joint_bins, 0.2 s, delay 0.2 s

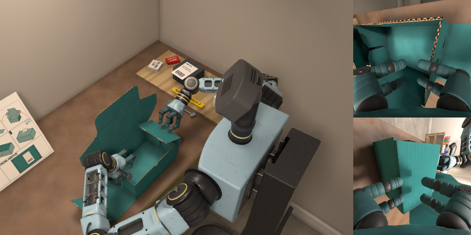R joints 18 58 -35 103 118 -60 -79, 423 -140 121, 4 88 -47, 2 47 88, 29, tips 19 -22 108, 19 23 109, -19 23 109, -19 -22 108. L joints 47 50 -62 106 87 -67 -48, 435 89 98, -1 -56 -83, 4 83 -56, 16, tips 20 16 109, 19 -17 109, -19 -17 109, -19 18 110. Torso joints 702. Base. Camera -175 670 1311, 37 -56 -74, -82 -57 2

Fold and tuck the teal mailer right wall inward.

128 124 122 126 120 133 127 126 128 118 135 128 136 135 128 136 135 128 122 133 128 129 128 129 128 128 129 48 128 128 128 128 128 128 128 128 128 128 128 128 128 128 128 128
